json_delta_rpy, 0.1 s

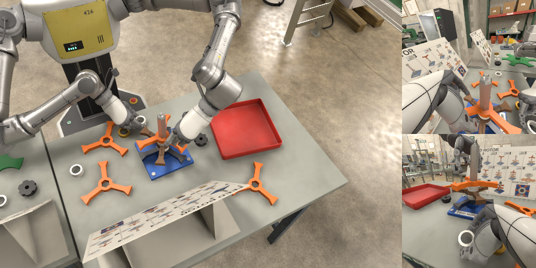R 485 73 21, 0 54 -84, 100 1 0, 22, tips 14 23 134, 18 73 135, 7 48 68, -11 47 60. L 673 125 157, -39 -26 -89, -57 82 1, 38, tips 13 -13 134, 16 -88 135, 6 -47 80, -11 -44 71. Base. Camera 1185 -100 997, -47 30 -83, 46 89 6

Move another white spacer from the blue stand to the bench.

{"right": {"grip": 0.06}, "left": {"position": {"x": -6.8, "y": -5.6, "z": -7.9}, "rotation": {"roll": -1.2, "pitch": 1.2, "yaw": -1.5}}}
